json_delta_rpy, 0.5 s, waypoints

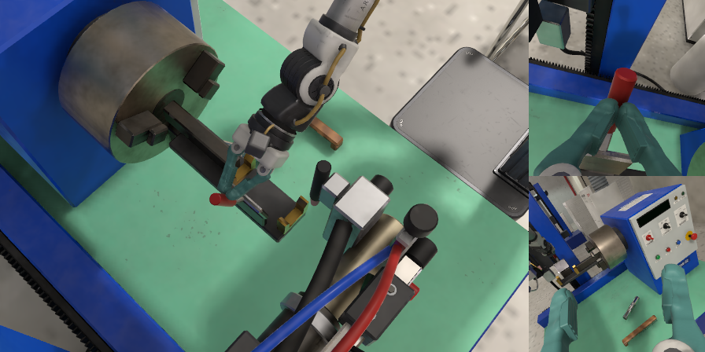R 344 -63 703, 41 91 -7, 89 -41 -18, 72. L 196 828 565, 0 82 -58, 100 0 0, 0. Camera -41 1028 1304, 27 -31 -91, -73 -68 1

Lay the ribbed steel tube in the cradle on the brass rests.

{"right": {"position": {"x": 0.3, "y": 1.4, "z": 0.1}, "rotation": {"roll": -0.1, "pitch": 0.0, "yaw": 0.0}}, "left": {"position": {"x": 8.9, "y": -97.6, "z": -9.4}, "rotation": {"roll": -5.2, "pitch": 2.4, "yaw": -13.6}, "grip": 0.81}}
